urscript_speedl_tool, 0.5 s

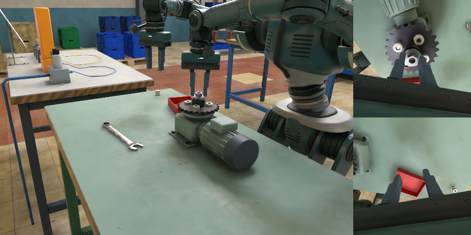R -75 214 1042, 0 100 0, -81 0 59, 44. L 71 255 866, -1 100 0, -100 -1 6, 27. Base. Camera 405, 0 37 93, 100 -1 0

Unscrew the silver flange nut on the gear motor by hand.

speedl(in_tool([0.000, 0.000, 0.000, 0.00, 0.00, 0.00]), a=5) # right
rq_move(154) # right
speedl(in_tool([0.000, 0.000, 0.000, 0.01, -0.01, 2.08]), a=5) # left
rq_move(192) # left
set_base([0.000, 0.000, 0.000])
